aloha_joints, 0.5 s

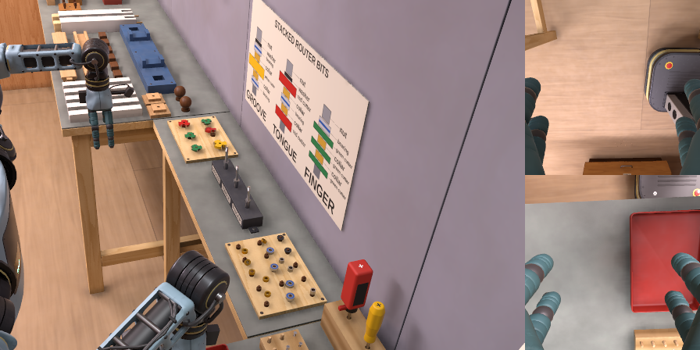R joints 133 81 -111 112 111 -115 -55, 350 -372 239, -17 0 -98, 0 100 0, 95, tips 19 -56 131, 19 56 131, -19 56 131, -19 -56 131. L joints 44 112 -35 112 -71 94 -82, 331 477 210, 0 0 -100, 0 -100 0, 112, tips 19 66 131, 19 -66 131, -19 -66 131, -19 66 131. Torso joints 652. Base. Camera 236 -938 1044, 31 76 -57, 94 -32 9
[0.760, 1.958, -0.610, 1.946, -1.241, 1.638, -1.431, 1.00, 0.019, 0.066, 0.131, 0.019, -0.066, 0.131, -0.019, -0.066, 0.131, -0.019, 0.066, 0.131, 2.315, 1.405, -1.931, 1.962, 1.930, -2.015, -0.959, 0.85, 0.019, -0.056, 0.131, 0.019, 0.056, 0.131, -0.019, 0.056, 0.131, -0.019, -0.056, 0.131, 0.652, 0.000, 0.000, 0.000]

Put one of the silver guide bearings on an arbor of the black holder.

[0.760, 1.957, -0.601, 1.955, -1.240, 1.643, -1.420, 1.00, 0.019, 0.066, 0.131, 0.019, -0.066, 0.131, -0.019, -0.066, 0.131, -0.019, 0.066, 0.131, 2.314, 1.413, -1.932, 1.958, 1.923, -2.016, -0.970, 0.85, 0.019, -0.056, 0.131, 0.019, 0.055, 0.131, -0.019, 0.055, 0.131, -0.019, -0.055, 0.131, 0.652, 0.000, 0.123, 0.000]
